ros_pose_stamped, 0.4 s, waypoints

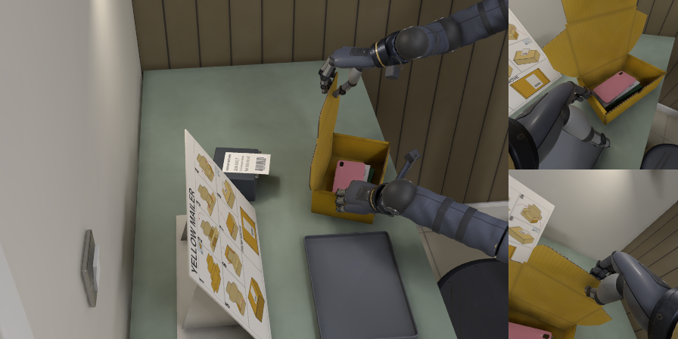R 605 63 1065, 36 -3 -93, 93 -7 37, 9, tips 15 33 124, 21 58 125, 4 55 125, -13 56 122, -28 57 110. L 484 237 881, -17 -47 -87, -94 34 0, 95, tips 15 8 124, 22 -102 126, 4 -102 126, -13 -102 122, -28 -101 104. Base. Camera 480 1451 2017, 17 -74 -65, -98 -21 -1
right_pose: {position: {x: 0.6051, y: 0.0631, z: 1.0655}, orientation: {x: 0.720, y: 0.668, z: 0.126, w: 0.136}}
right_gripper: {position: 0.0092}
right_thumb: {thumb_x: 0.0153, thumb_y: 0.0326, thumb_z: 0.1240}
right_index: {index_x: 0.0209, index_y: 0.0584, index_z: 0.1253}
right_middle: {middle_x: 0.0040, middle_y: 0.0552, middle_z: 0.1255}
right_ring: {ring_x: -0.0127, ring_y: 0.0560, ring_z: 0.1218}
right_little: {little_x: -0.0279, little_y: 0.0571, little_z: 0.1096}
left_pose: {position: {x: 0.4842, y: 0.2374, z: 0.8815}, orientation: {x: 0.557, y: -0.789, z: 0.150, w: 0.212}}
left_gripper: {position: 0.0951}
left_thumb: {thumb_x: 0.0151, thumb_y: 0.0083, thumb_z: 0.1239}
left_index: {index_x: 0.0218, index_y: -0.1020, index_z: 0.1255}
left_middle: {middle_x: 0.0043, middle_y: -0.1016, middle_z: 0.1256}
left_ring: {ring_x: -0.0126, ring_y: -0.1024, ring_z: 0.1221}
left_little: {little_x: -0.0278, little_y: -0.1009, little_z: 0.1042}
base: {forward: 0.0000, left: 0.0000, turn_left: 0.000}

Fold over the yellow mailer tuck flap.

right_pose: {position: {x: 0.6026, y: 0.0635, z: 1.0639}, orientation: {x: 0.699, y: 0.644, z: 0.211, w: 0.230}}
right_gripper: {position: 0.0033}
right_thumb: {thumb_x: 0.0153, thumb_y: 0.0322, thumb_z: 0.1241}
right_index: {index_x: 0.0210, index_y: 0.0503, index_z: 0.1254}
right_middle: {middle_x: 0.0040, middle_y: 0.0502, middle_z: 0.1255}
right_ring: {ring_x: -0.0127, ring_y: 0.0517, ring_z: 0.1218}
right_little: {little_x: -0.0270, little_y: 0.0545, little_z: 0.1087}
left_pose: {position: {x: 0.4837, y: 0.2375, z: 0.8776}, orientation: {x: 0.557, y: -0.789, z: 0.148, w: 0.213}}
left_gripper: {position: 0.0947}
left_thumb: {thumb_x: 0.0152, thumb_y: 0.0081, thumb_z: 0.1238}
left_index: {index_x: 0.0204, index_y: -0.1015, index_z: 0.1254}
left_middle: {middle_x: 0.0046, middle_y: -0.1023, middle_z: 0.1259}
left_ring: {ring_x: -0.0126, ring_y: -0.1026, ring_z: 0.1220}
left_little: {little_x: -0.0275, little_y: -0.1007, little_z: 0.1044}
